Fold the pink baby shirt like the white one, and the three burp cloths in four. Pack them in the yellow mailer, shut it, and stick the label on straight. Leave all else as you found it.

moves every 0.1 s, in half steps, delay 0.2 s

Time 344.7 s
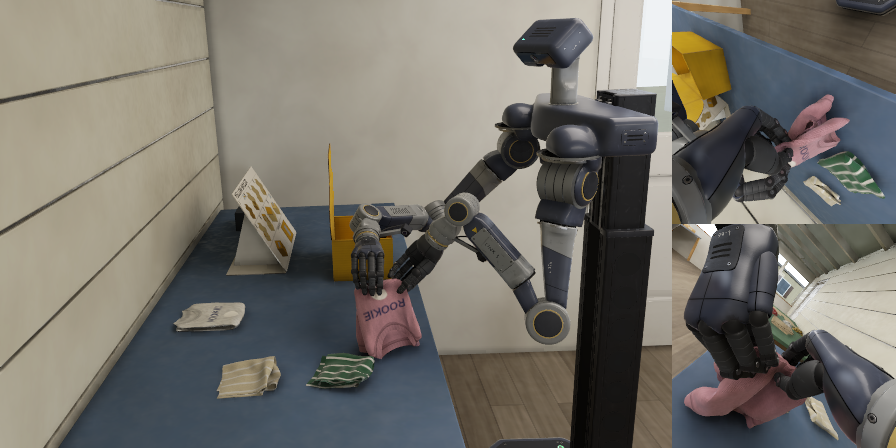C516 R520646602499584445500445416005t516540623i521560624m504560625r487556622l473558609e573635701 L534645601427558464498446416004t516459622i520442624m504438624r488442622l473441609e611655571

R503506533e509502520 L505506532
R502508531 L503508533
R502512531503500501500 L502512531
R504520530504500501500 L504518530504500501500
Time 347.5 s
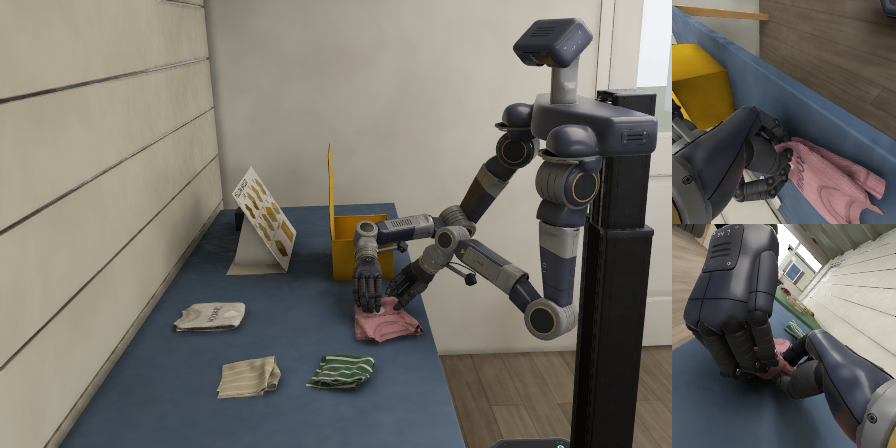C516 R521674640499590456499456410005t516539623i521560624m504560625r487556622l473558609e589643715 L535673640428563471498456410004t516459622i520442624m504438624r488442622l473441609e616657579

hold
hold
R501498497
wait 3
Lt500495499i500503500
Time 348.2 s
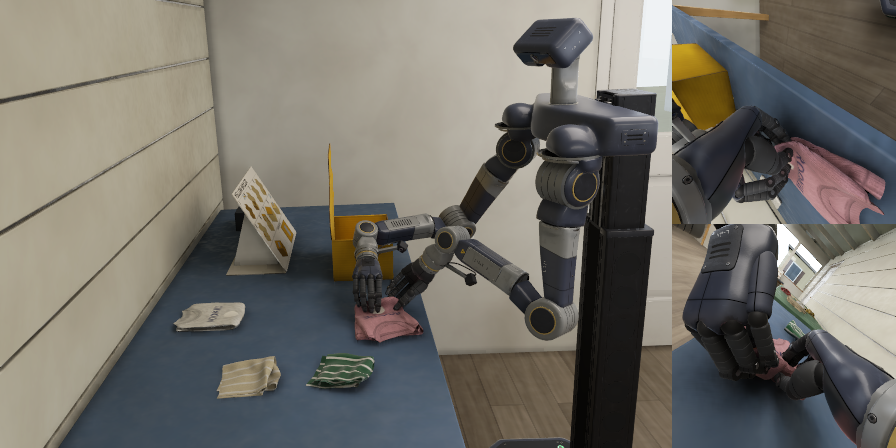C516 R521674640499590456499456410005t516539623i521560624m504560625r487556622l473558609e589643715 L535673639428563472497456410004t516459622i520442624m504438624r488442622l473441609e616657579

Lt500501500i500499500m500501500r500497499l500497500
L502498499t499508502i500496501m500500501r500495499l500495500
Lt499510502i500495501m500499501r500494500l500494500
Lt500510502r500496500
Lt500505500
Lt500501500
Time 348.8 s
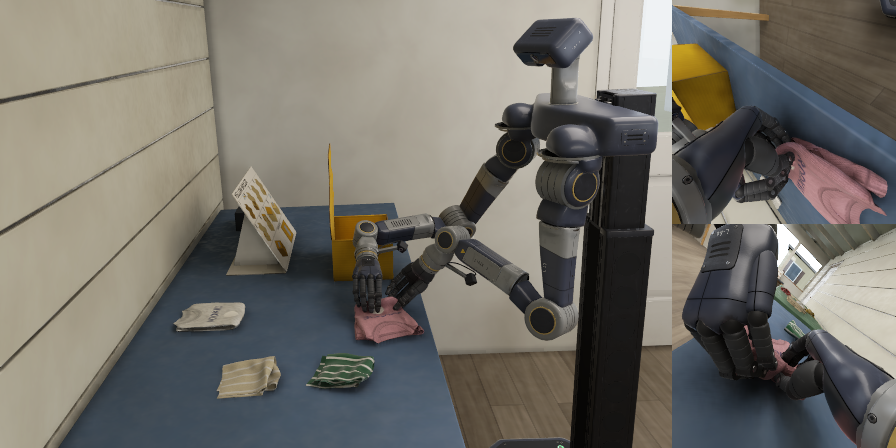C516 R521674640499590456499456410005t516539623i521560624m504560625r487556622l473558609e588643715 L535673640428563472497456410016t515469625i521438625m504437625r488437622l473435609e616657579

hold
Lt500502500i500496500m500497500r500497500l500497500
L502498499
L502496499t500506500i500494500m500495500r500495500l500495500
Lt500504500
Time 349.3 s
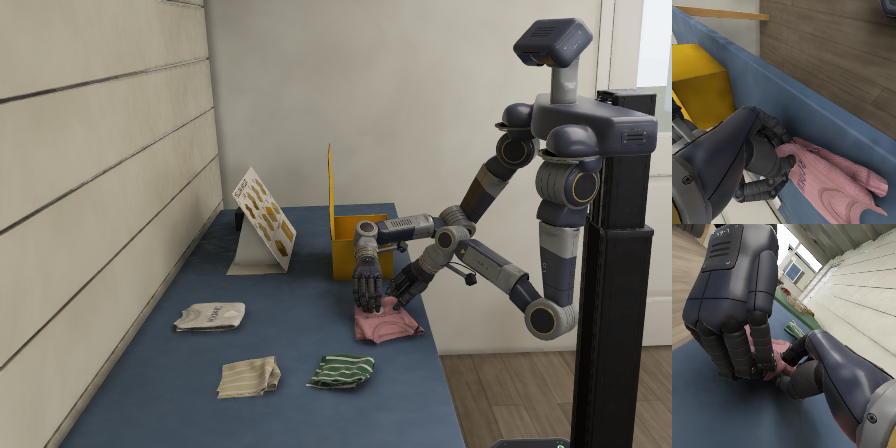C516 R521674640499590456499456410005t516539623i521560624m504560625r487556622l473558609e589643715 L535673639428563471497456410022t515471625i521435625m504434625r488434621l473432609e616657579

L502496499t500506500i500495500m500494500r500494500l500494500
Lr500496500
Lt500506500i500494500m500494500r500494500l500494500
L502498499
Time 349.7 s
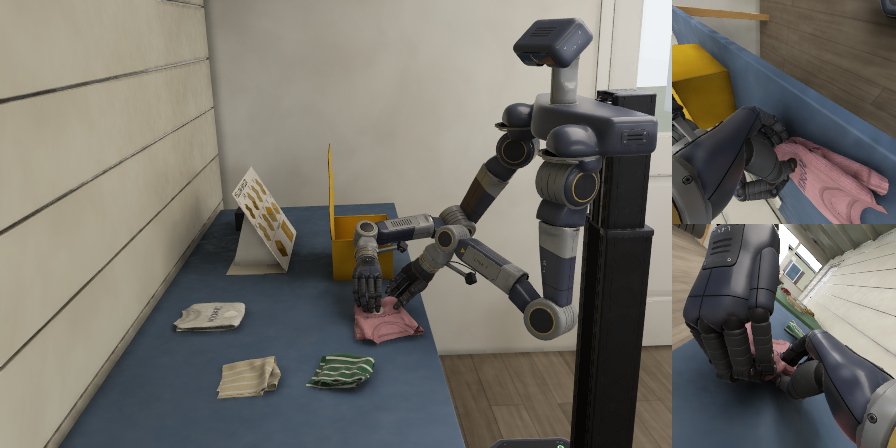C516 R521674640499590456499456410005t516539623i521560624m504560625r487556622l473558609e589643715 L535672640427563472497456410034t515477625i521429625m504428625r488428621l473426609e615656579

L502496499t500505500i500495500m500496500r500495500l500496500
Ll500497500
hold
hold
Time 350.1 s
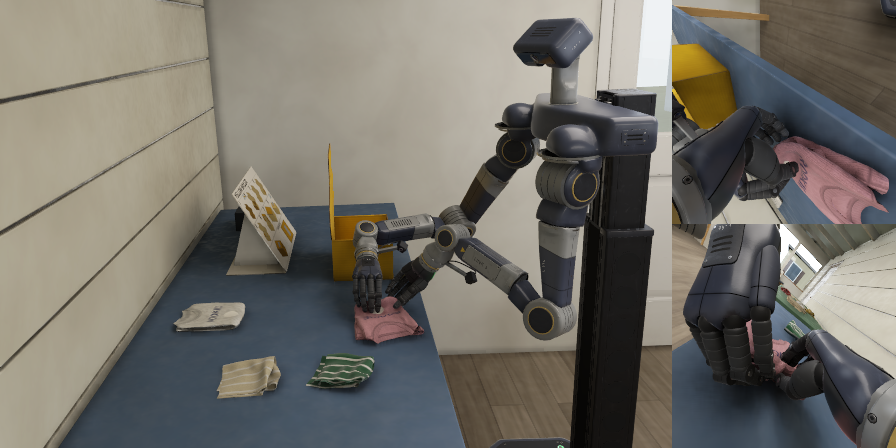C516 R521674640499590456499456410005t516539623i521560624m504560625r487556622l473558609e589643715 L535672640427563472497456410043t515482625i521424626m504424625r488423621l473421609e615656579

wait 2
L512490504
L529474511
R502498499503500501500t500506498i500496499l500501500 L541464515
R503498501506500500500t500499500i500499500m499500500r500503500l500504500 L546462516e480496496
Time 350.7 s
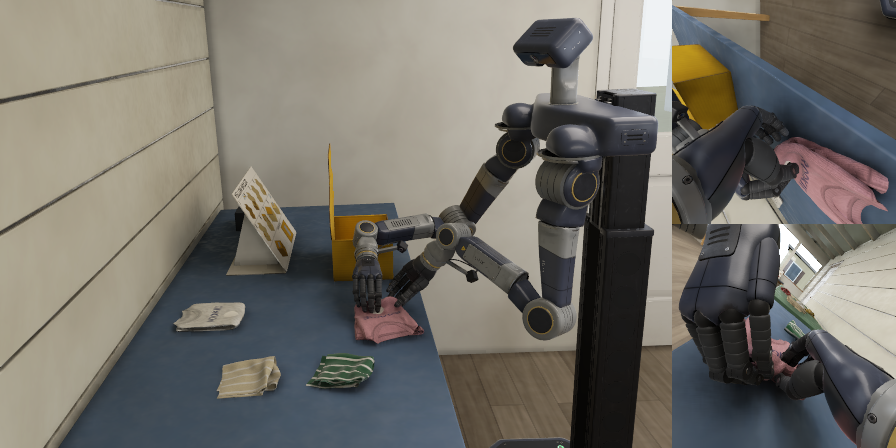C516 R521674640499590456499456410005t516539623i521560624m504560625r487556622l473558609e589643715 L538670641428563472497456410045t515483625i521423626m504423625r488422621l473420609e614656579

R501496504508500499500t499491502i500505501m500505501r500509500l500509500 L546460516
R501494504508500499500t499489502i500506501m500506501r500509500l500509500 L546462516
R501494504509500501500t500487501i500509500m500508500r500509500l500508500 L537460502504494499500t500501500i500499500m500499500
R503494503511500501500t500492500i500505500m500505500l500505500 L523456475511486496500
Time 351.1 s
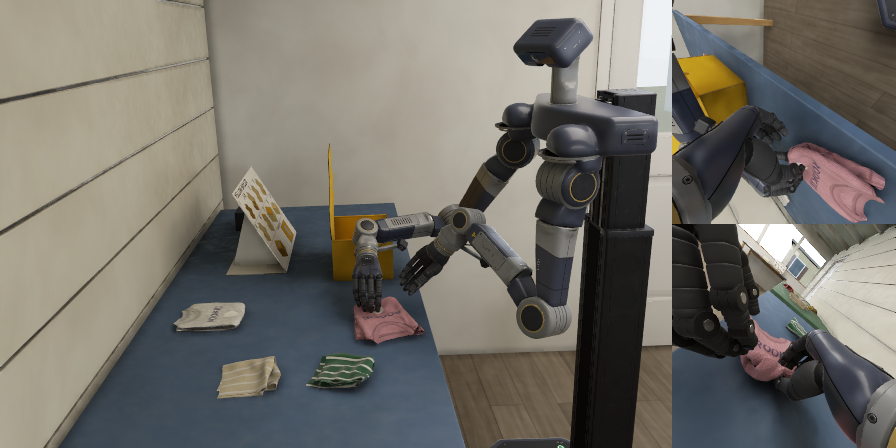C516 R521673640500592461499461408016t515532624i521563625m504564625r487563622l473565610e587642716 L548661644427563472497456410045t515483625i521423626m504423625r488422621l473420609e610656578

R503492501510500499500t500494500i500505500m500505500r500506500l500506500 L513456453516480492500t500502500m500498500r500499500l500499500
R503492501508500499500 L508460444518476492500
R501494502509500501500t500496500i500505500m500504500r500505500l500505500 L506462443518476492500i500499500r500498500l500498500
R501494504509500501500i500503500m500503500 L503464442518478492500
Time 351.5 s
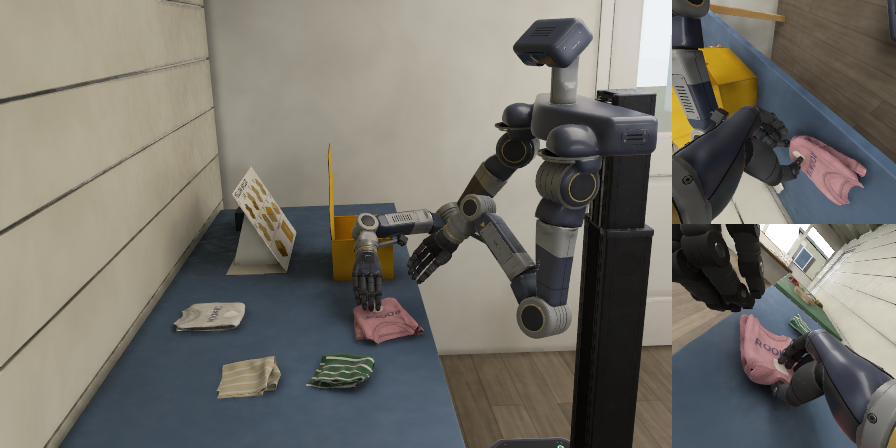C516 R521672641500595467499467405032t515523624i521570625m504570625r487571622l473573610e586641717 L551652636434569470508467406048t514485625i521422626m504421626r488421621l473419609e613656579

R501494504508500499500t500496500i500504500m500504500r500504500l500504500 L500468439518478492500t501501500i500498500m500499500
R501494504511500501500 L499470437518478492500r500499500l500499500
R502496506511500501500 L497472437516478492500t500502500i500498500m500498500r500499500l500499500
R503498509508500499500 L495474436516476492500r500499500l500499500
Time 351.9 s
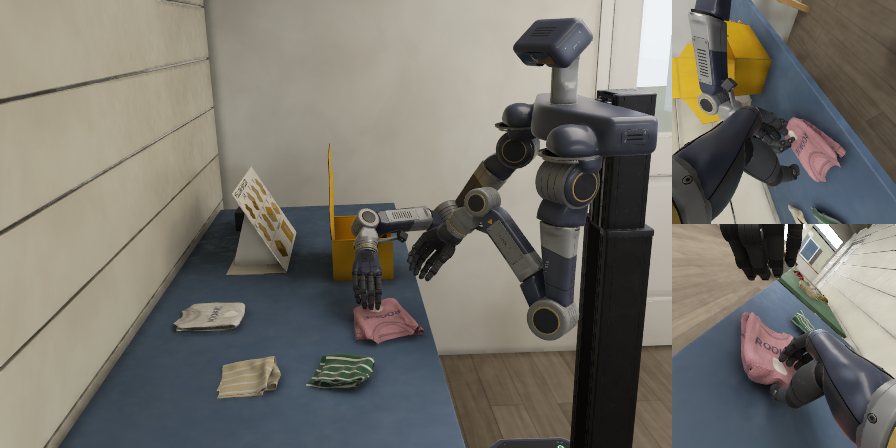C516 R521671643500597475499475403040t515519624i521574625m504575625r487575622l473577610e584639718 L552645623444578470522480405050t515486625i521420625m503420626r488420621l473418609e618657580

R502500512508500499500 L494476434518476490500t500502500r500498500l500499500
R503500514509500501500 L495478436518478490500i500499500l500499500
R503500514509500501500 L494480434518478492500i500499500m501499500l500498500
R503502514510500499500 L494480434518478492500t500501500
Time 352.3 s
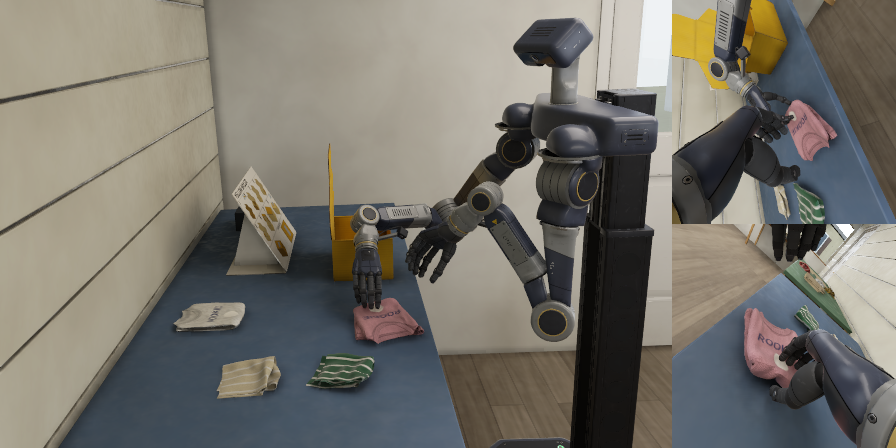C516 R521671645500598481499481402041t515519624i521575625m504575625r487576622l473578610e584638719 L551640609455585473537490408054t515488625i521419625m503419625r487418621l472416609e616656578

R503502516510500499500 L492482433516478492500t500502500i500498500m500498500r500499500
R503502516509500501500 L490484434516476492500
R501500515507500502500 L490484434518476492500r500498500l500499500
R503500514 L490484434518478492500m500499500
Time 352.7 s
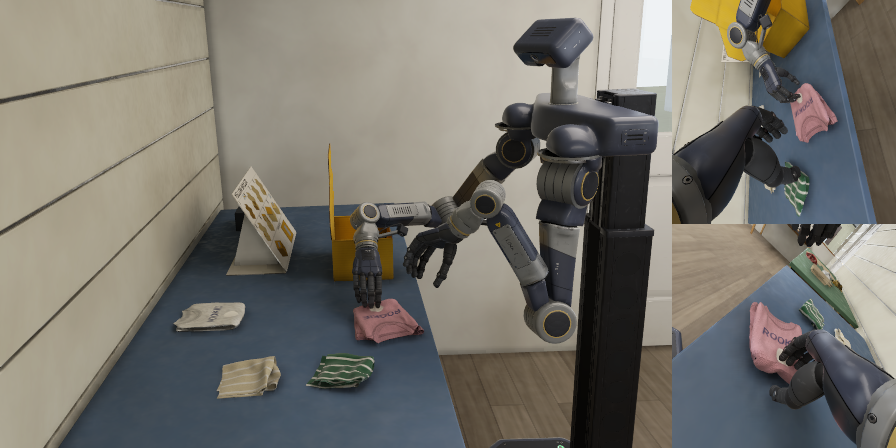C516 R522672649500599488499488401041t515519624i521575625m504575625r487576622l473578610e583637720 L549637595464591478552500415057t515489625i521417625m504417625r487417621l472415609e613655574

R503500516 L489486432518478492500t500501500i500499500m500499500l500499500
R503500516 L489488432518478492500r500499500l500499500
R502486512500502500500t500498500i500502500m500502500r500502500l500502500e498492511 L493492449513482494500m500499500
R503464503502508499500 L499496477
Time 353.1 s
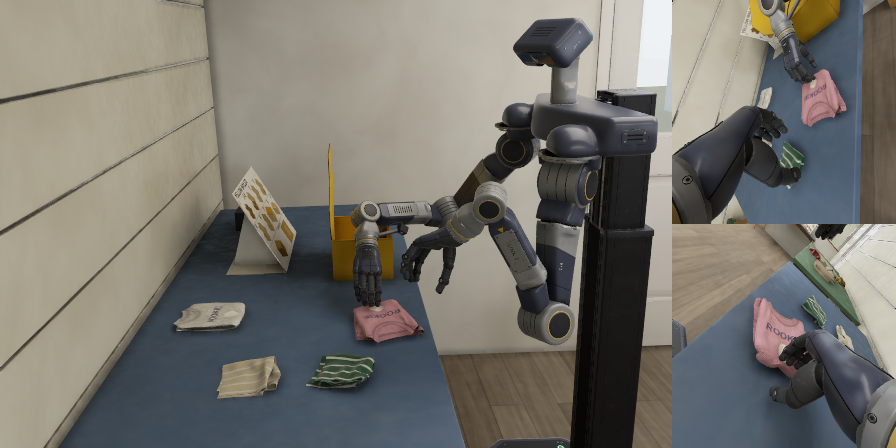C516 R522672652500599490499490401041t515519624i521575625m504575625r487576622l473578610e584637721 L547634582473595486564507424058t515490625i521417625m504416625r487416621l472414609e610654570

R504446499504512499500t500496500i500503500m500503500r500503500l500503500 L502498495
R505442496504512499500 L502498499500500500500
R505442496504512499500t500496500i500503500m500503500r500503500l500504500
R504442494504512499500
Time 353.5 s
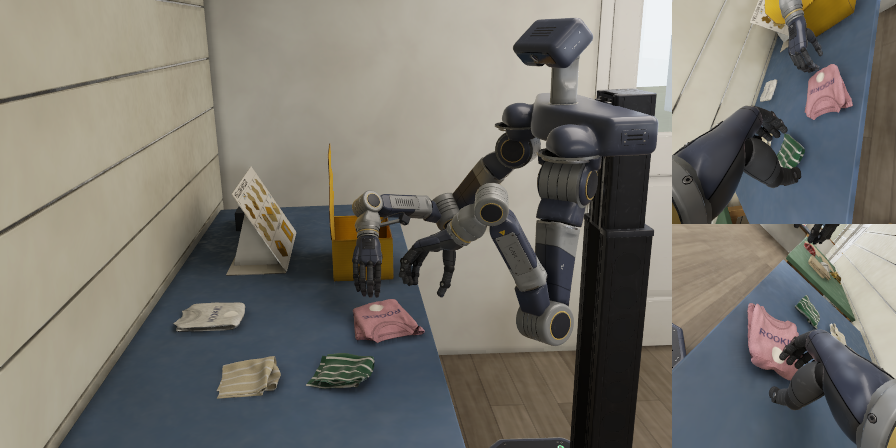C516 R522663652499600492491492401047t515516624i521578625m504578626r487579622l473580610e582634724 L546633577475596488569509428059t515490625i521416625m504416625r487415621l472413609e608653567

R504442494503512501500t501497500i500504500m500504500r500504500l500503500
R505442496503512501500
R506456498502510499500
R504478499t500499500
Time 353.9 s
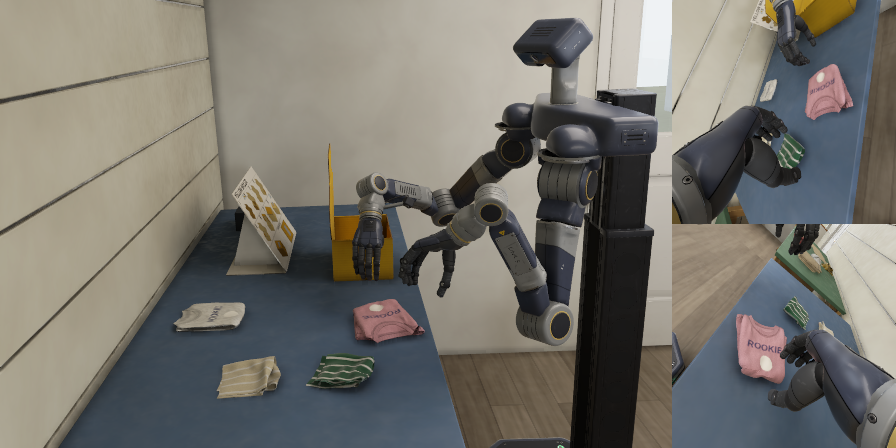C516 R523650651499600494482494402054t515512624i521582625m504582626r487582622l472584610e579631725 L546633577475596489569509428059t515490625i521416625m504416625r487415621l472413609e608653567

R502496499
hold
hold
hold
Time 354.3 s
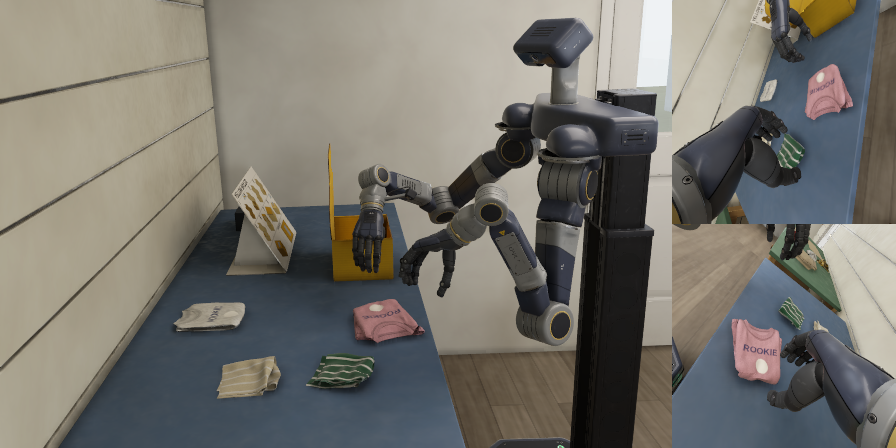C516 R523647651499600495480495402056t515512624i521582625m504583625r487583622l472584610e578630725 L546633577475596488569509428059t515490625i521416625m504416625r487415621l472413609e608653567

hold
R503498501
Re498494505
hold
L503498501
hold
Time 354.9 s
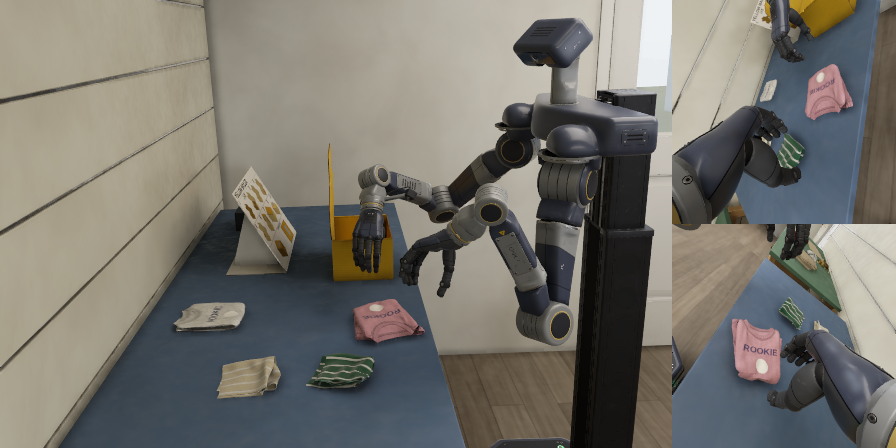C516 R523647651499600495480495402056t515512624i521582625m504583625r487583622l472584610e578629726 L546633577475596488569509428059t515490625i521416625m504416625r487415621l472413609e608653567

R503498501500504500500
R504488507500514500500 L498498511501494497500
R506476511500526500500l500501500 L495498521505486496500
R508472512500532500500 L492496526506484498500e496498499
R509474514500534500500 L493496528506484498500
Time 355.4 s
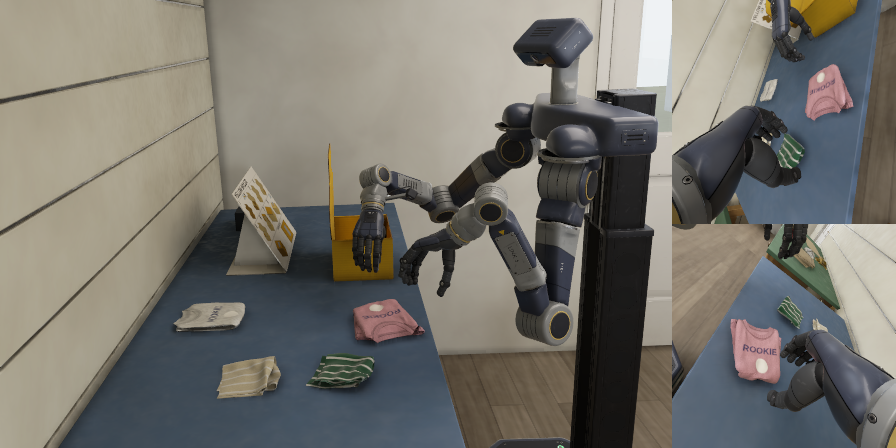C516 R523646652499600495473495404056t515512624i521582625m504583625r487583622l472584610e580630727 L546633579477597489571509430059t515490625i521416625m504416625r487415621l472413609e607653567

R510476516500534500500 L494496525505482496500
R510476516500532500500t500499500i500501500 L494496525507482496500
R510476518500532500500 L491496524507484496500
R511478519500532500500 L491496524505484496500
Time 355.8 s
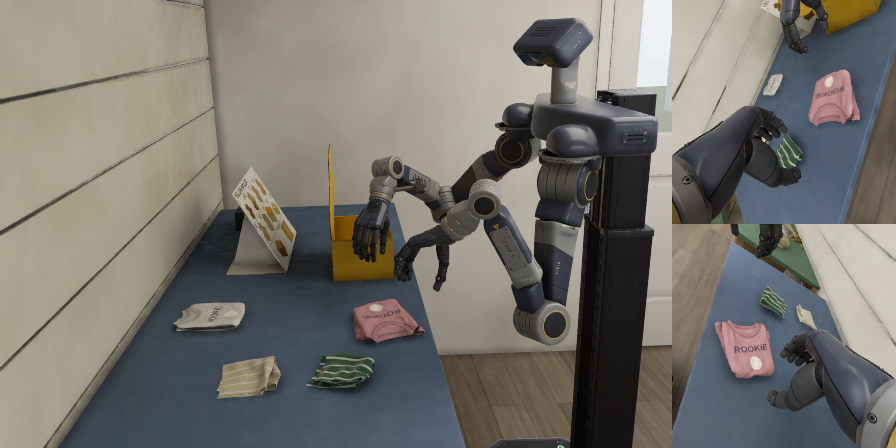C516 R525641655498600495452495412056t515511624i521582625m504583625r487583622l472585610e582631728 L544633584480598490579509439059t515490625i521416625m504416625r487415621l472413609e606653567

R512480521501532502500 L493496523505484496500
R512482521502532499500t500499500m500501500r500501500l500501500e506498511 L494496525506484498500
R513484521502532499500e503496509 L494498525506484498500
R512486523500532500500 L492498526505484496500
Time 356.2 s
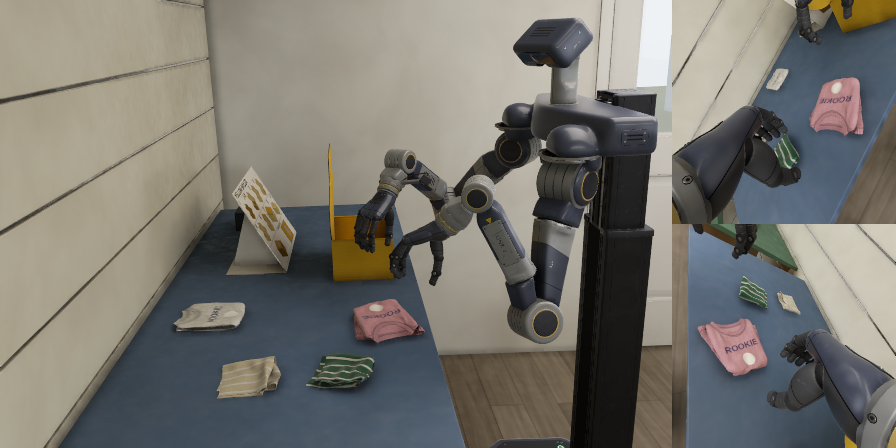C516 R527636660496600496430494429057t515511624i521583625m504583625r487583622l472585610e585632730 L542632590485599492587509452059t515490625i521416625m504416625r487415621l472413609e602652568

R513488525500532500500 L491496524505484496500
R513488525500532500500i500501500 L493496523505484496500
R515490525500534500500 L493496523507484496500
R515492525502534499500 L493496523507484496500
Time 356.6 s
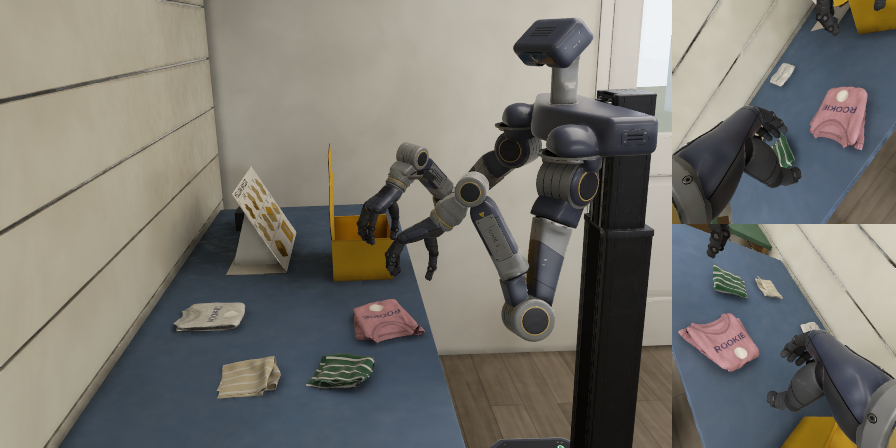C516 R529633665495600497415494448058t515510624i521583625m504583625r487584622l472586610e586632731 L540632595489599495593508463059t515490625i521416625m504416625r487415621l472413609e598651569

R515494525502532499500 L493496523505484496500
R514494527500532500500t500499500m500501500r500501500 L494498525506484498500
R514496527500532500500 L494496525506484498500
R515498525502530499500e499498503 L493496523505486496500
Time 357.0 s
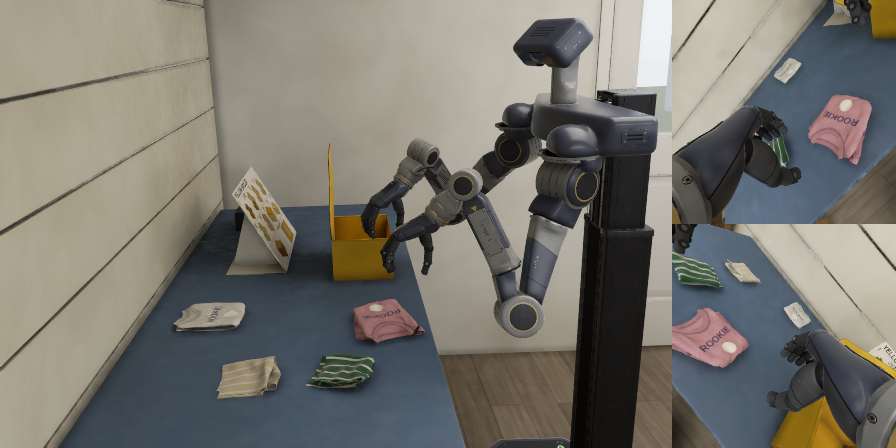C516 R532631670495600498404495472058t515510624i521584625m504583625r487584622l472586610e587633731 L538631601493600498597507475059t515490625i521416625m504416625r487415621l472413609e593649570

R509500514502518499500e497496503 L496498514503490497500
hold
R502498499
hold
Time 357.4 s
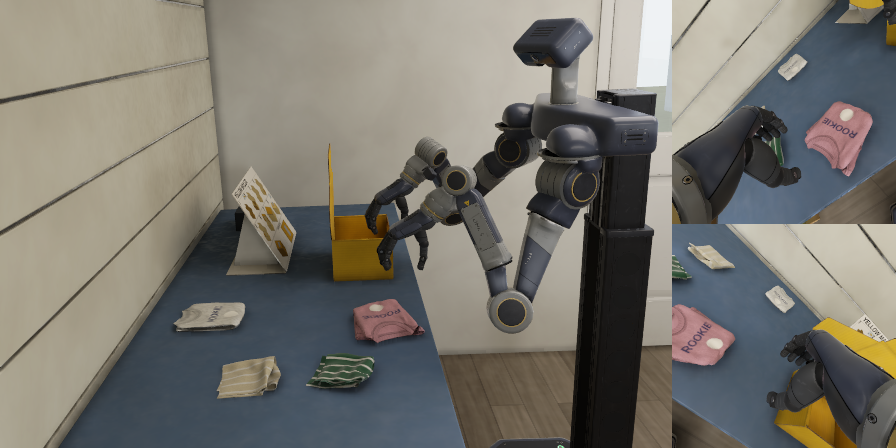C516 R534631675495600499401495489059t515509624i521584625m504584625r487585622l472586610e587633731 L537631605495600501599505484059t515490625i521416625m504416625r487415621l472413609e590648572

hold
hold
B500499500
B500494499
B501488499
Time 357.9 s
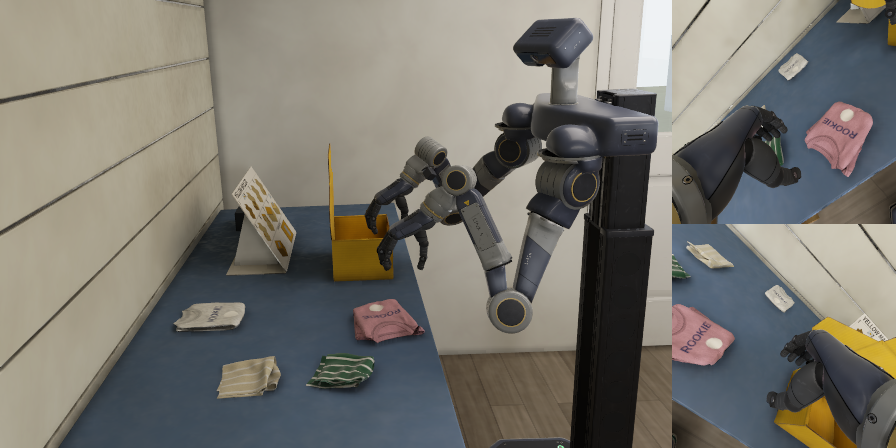C516 R534631675495600500401495489060t515509624i521584625m504584625r487585622l472586610e587633731 L537631605495600501599505484059t515490625i521416625m504416625r487415621l472413609e590648572

B501482499
B501476498
B502469497
B502463496
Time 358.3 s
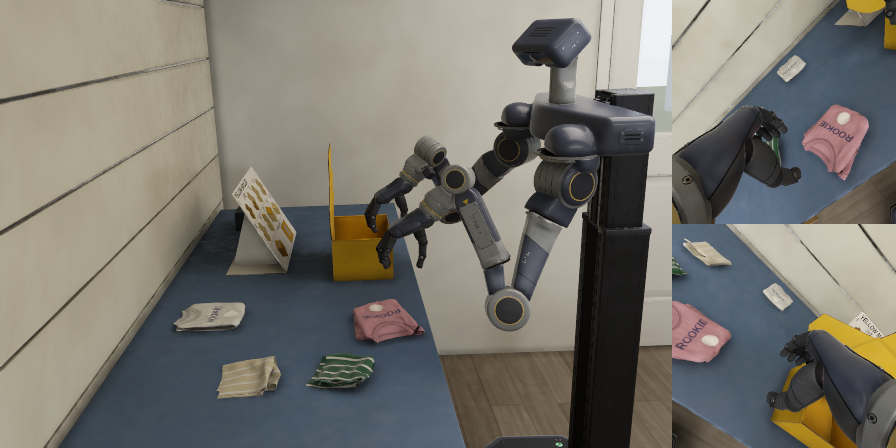C516 R533631681495600500401495489060t515509624i521584625m504584625r487585622l472586610e587633739 L537631611495600501599505484059t515490625i521416625m504416625r487415621l472413609e590648579

B502458496
B502454496
B503450495
B503445495
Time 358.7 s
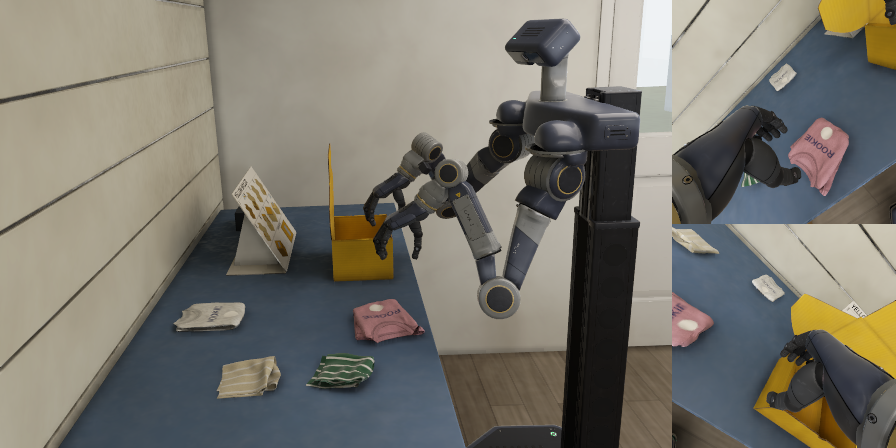C516 R534631699495600500401495490060t515509624i521584625m504584625r487585622l472586610e588633757 L536631629495600501598505483059t515490625i521416625m504416625r487415621l472413609e589648598

B503441495
B503437494
B503435493
B503433494
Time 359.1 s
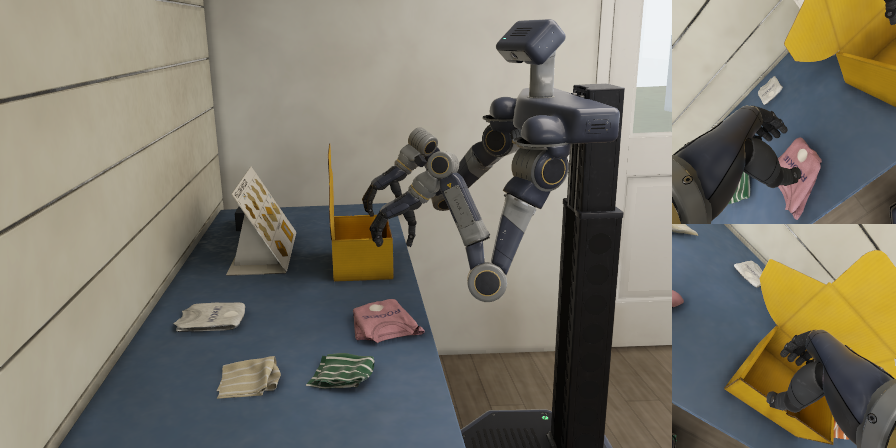C516 R534631725495600500400495492060t515509624i521584625m504584625r487585622l472586610e589633784 L535631655495600501598505481059t515490625i521416625m504416625r487415621l472413609e587648625

B503431494
B504429493
B504428493
B504429493
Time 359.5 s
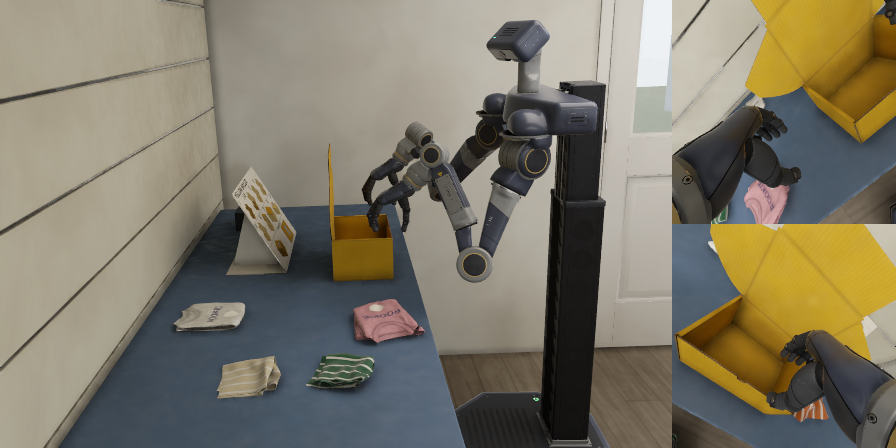C516 R535631758495600500400495494060t515509624i521584625m504584625r487585622l472586610e592633815 L535631688495600501598505479059t515490625i521416625m504416625r487415621l472413609e586648656

B503429494
B503430494
B503432494
B503434493
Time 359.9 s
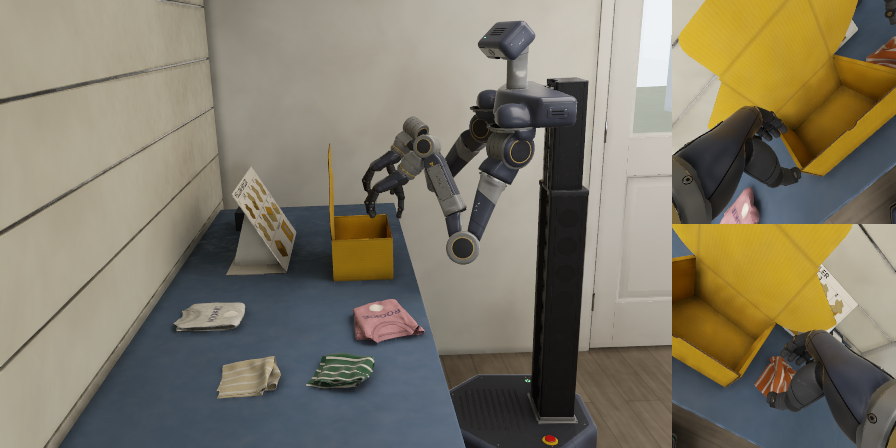C516 R537631792495600500400495496060t515509624i521584625m504584625r487585622l472586610e595633848 L535631722495600501597505477059t515490625i521416625m504416625r487415621l472413609e586648689

B503436494
B503440494
B503444495
B503447495
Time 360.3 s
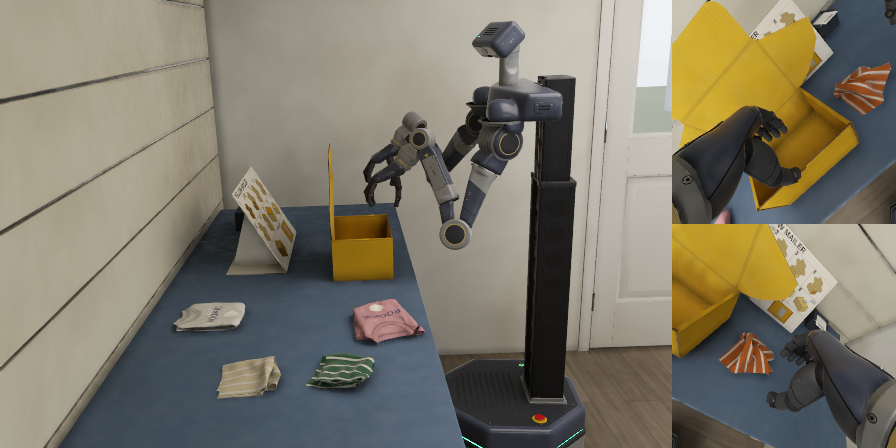C516 R539631823495600500400495497060t515509624i521584625m504584625r487585622l472586610e598633877 L537631753495600501597505475059t515490625i521416625m504416625r487415621l472413609e587648718

B503452496
B502457496
B502462496
B502467497
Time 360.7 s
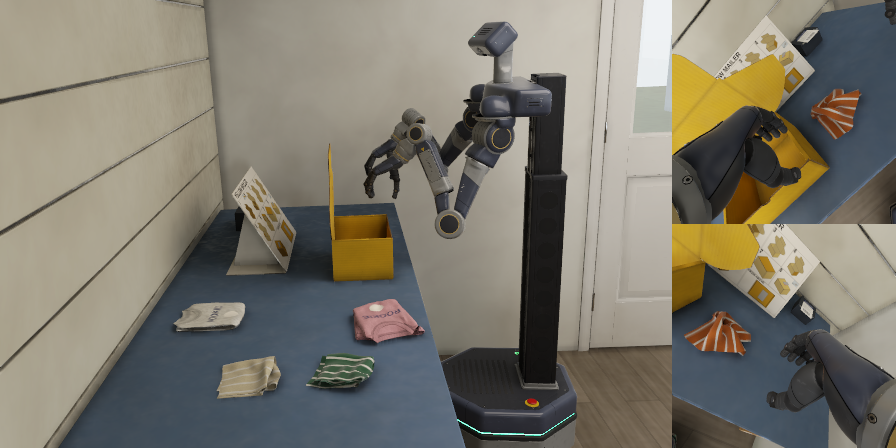C516 R542631847495600500400495499060t515509624i521584625m504584625r487585622l472586610e601633899 L538631777495600501596505474059t515490625i521416625m504416625r487415621l472413609e587648740

B501473498
B501479498
B501486498
B501492499
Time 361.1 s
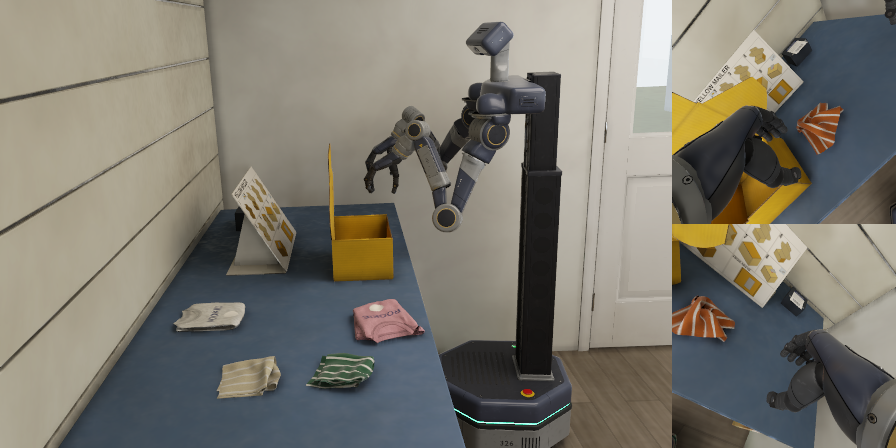C516 R543631861495600500400495500060t515509624i521584625m504584625r487585622l472586610e603633911 L539631791495600501596505473059t515490625i521416625m504416625r487415621l472413609e588648753

hold
hold
hold
hold
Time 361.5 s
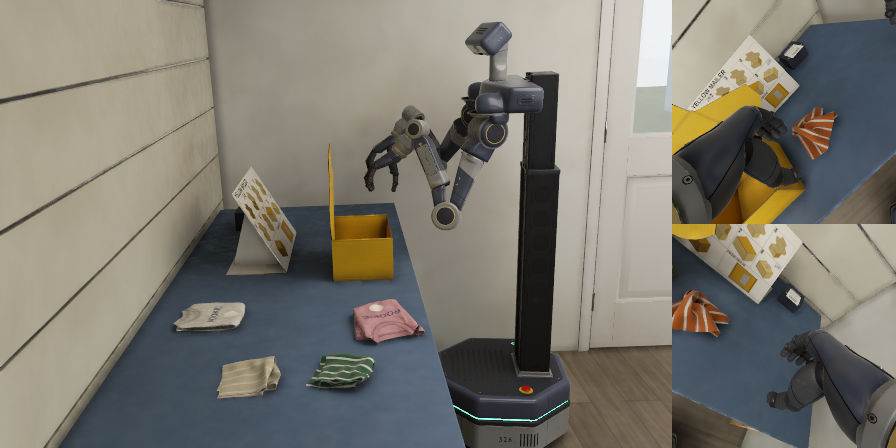C516 R543631864495600500400495500060t515509624i521584625m504584625r487585622l472586610e603633914 L539631794495600501596505473059t515490625i521416625m504416625r487415621l472413609e588648755

hold
L484520501500496500500l500501500
L466542501500490500500t500499500m500501500r500501500
L462552500499488498500i500501500
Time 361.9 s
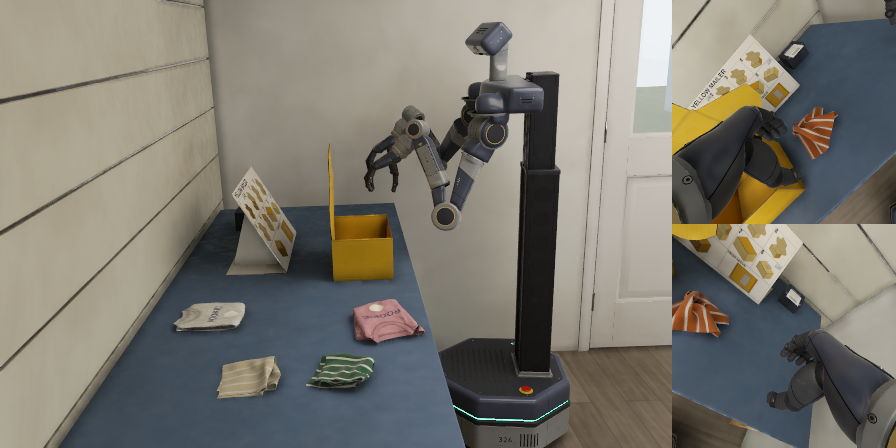C516 R543631864495600500400495500060t515509624i521584625m504584625r487585622l472586610e603633914 L538631794495600501596505473059t515490625i521416625m504416625r487415621l472413609e589649755

L464552500499490498500l500501500
L466552501500490500500t500495500i500503500m500501500
L469554502500488500500t500499500i500501500r500501500
L473556501500488500500t500495500i500502500m500502500
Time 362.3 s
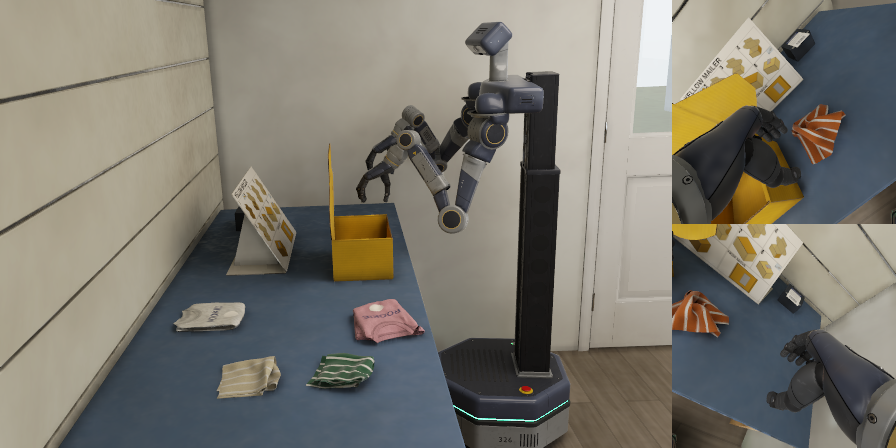C516 R543631864495600500400495500060t515509624i521584625m504584625r487585622l472586610e603633914 L530643794497600501598503481058t515489625i521417625m504417625r487416621l472415609e596652756

L475556500500490500500t500501500i501500500m500501500r500501500l500501500
L477558500500490500500i501500500r500501500
L481560500500488500500i500501500m500501500r500501500
L485560501500488500500i499500500
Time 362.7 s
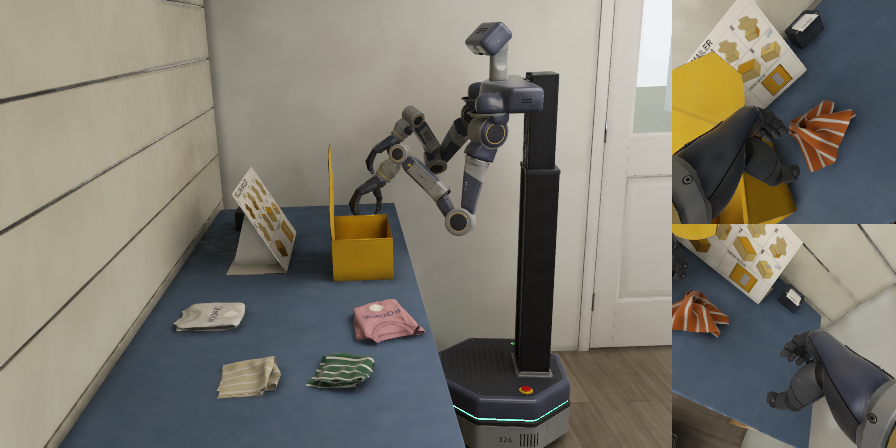C516 R543631864495600500400495500060t515509624i521584625m504584625r487585622l472586610e603633914 L523655795497600500599503489053t515486625i521419626m504418625r487417621l472416609e602654758

L487556500500490500500
L494536500
L499512498501498502500
hold
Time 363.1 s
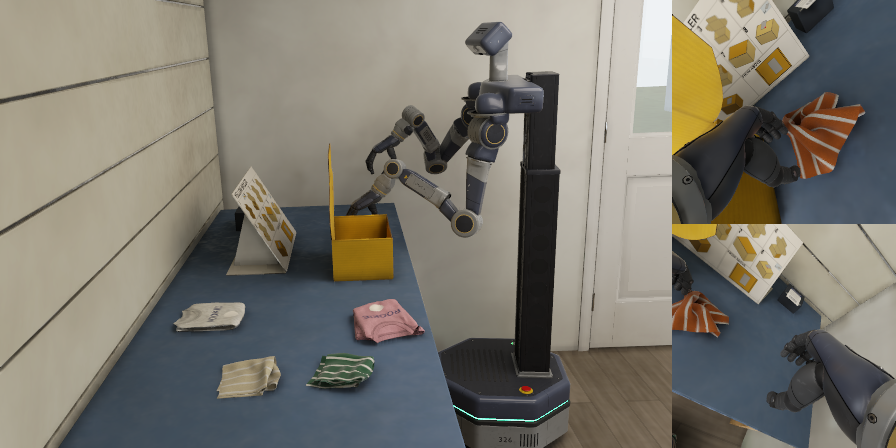C516 R543631864495600500400495500060t515509624i521584625m504584625r487585622l472586610e603633914 L520667795498600500600502497054t515488625i521419626m504419626r488418621l472416609e605655759

hold
hold
hold
L500512500500498500500
L500524500500496500500
